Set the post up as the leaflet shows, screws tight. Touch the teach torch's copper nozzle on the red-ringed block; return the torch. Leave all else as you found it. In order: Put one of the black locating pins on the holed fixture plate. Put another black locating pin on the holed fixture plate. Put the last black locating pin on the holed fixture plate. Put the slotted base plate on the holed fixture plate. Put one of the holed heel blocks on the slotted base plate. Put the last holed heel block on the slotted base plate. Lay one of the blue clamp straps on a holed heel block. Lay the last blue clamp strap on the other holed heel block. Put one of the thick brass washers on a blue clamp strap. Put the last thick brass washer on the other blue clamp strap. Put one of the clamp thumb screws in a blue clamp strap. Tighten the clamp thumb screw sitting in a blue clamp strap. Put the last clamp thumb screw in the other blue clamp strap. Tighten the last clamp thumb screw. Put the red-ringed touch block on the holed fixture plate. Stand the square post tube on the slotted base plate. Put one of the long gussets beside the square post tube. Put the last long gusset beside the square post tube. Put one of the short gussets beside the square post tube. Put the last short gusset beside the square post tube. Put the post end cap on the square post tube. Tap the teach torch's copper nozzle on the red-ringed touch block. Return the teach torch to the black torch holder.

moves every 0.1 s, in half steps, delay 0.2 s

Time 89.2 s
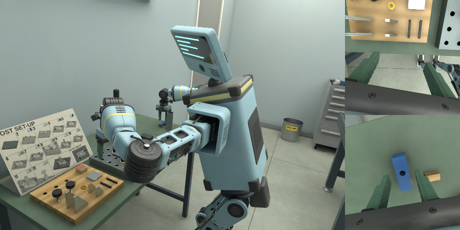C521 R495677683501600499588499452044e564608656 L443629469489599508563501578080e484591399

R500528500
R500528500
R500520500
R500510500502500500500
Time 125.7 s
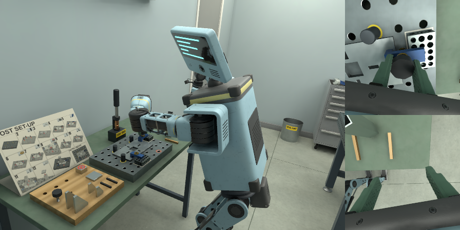C521 R545630653488599504532500595081e627591654 L463662592500600499578500563034e468608516

hold
hold
L500500500502538500500
L500500498502578500500
L500500498502596500500
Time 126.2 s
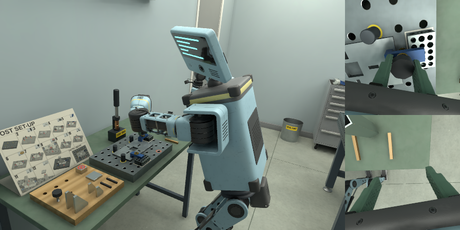C521 R545630653488599504532500595081e627591654 L463662592500600499585500553034e468608516

L500502498500602500500
L500502498500606500500e496490497
L500502498500606500500
L500502498500606500500
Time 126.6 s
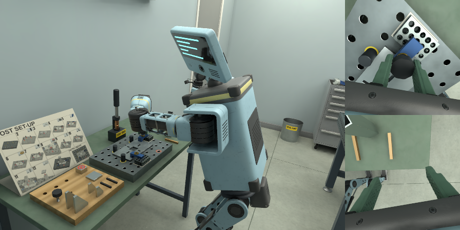C521 R545630653488599504532500595081e627591654 L463662592500600500598500480034e468606516

L500502498500606500500
L498502498500604500500e498492498
L498502498500604500500
L498502500500606500500
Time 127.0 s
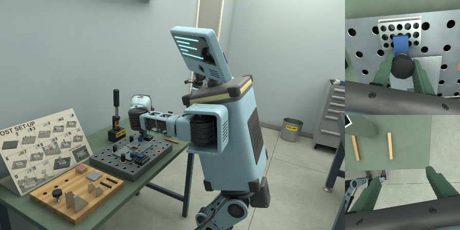C521 R545630653488599504532500595081e627591654 L464662592500600500554500416034e468605516

L498502500500606500500
L498502500500606500500e498492500
L498502500500606500500
L498502500500604500500
